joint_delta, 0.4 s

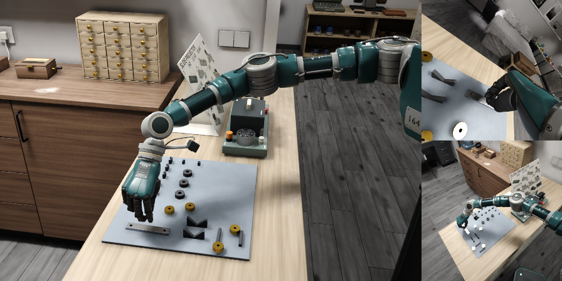R joints 79 32 -97 44 126 -47 -58, 721 -185 53, 4 3 -100, 60 80 5, 0, tips 15 42 124, 23 50 125, 7 50 125, -10 40 65, -21 39 59. Torso joints 768. Base. Camera 865 575 695, -33 -81 -49, -93 36 2

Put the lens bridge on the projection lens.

R500500500500500500500529t499466503i497542502m499488465r500500499l500500499 B500500500
